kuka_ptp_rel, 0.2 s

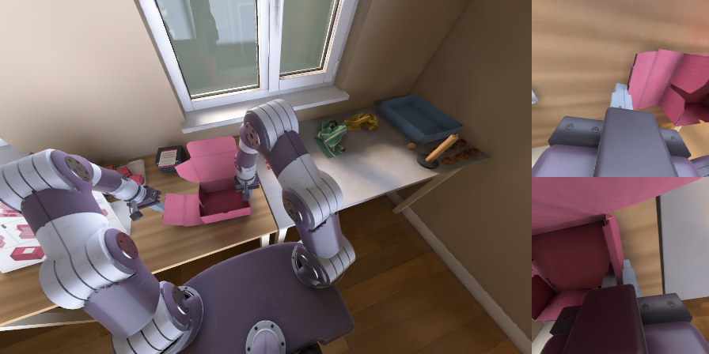R joints -16 32 14 110 6 22 16, 418 -80 830, 2 5 -100, -11 -99 -5, 13. L joints 19 39 13 96 21 40 -43, 462 270 843, 0 -24 -97, -12 -96 24, 0. Torso joints 648. Base. Camera 12 -23 1514, 55 -20 -81, -33 -94 0

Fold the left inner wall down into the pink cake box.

R: PTP_REL {A1 0.01, A2 0.06, A3 -0.02, A4 -0.08, A5 -0.01, A6 0.06, A7 0.00}
R: GRIP(5.4)
L: PTP_REL {A1 3.77, A2 2.17, A3 0.70, A4 -2.13, A5 11.86, A6 8.42, A7 -11.39}
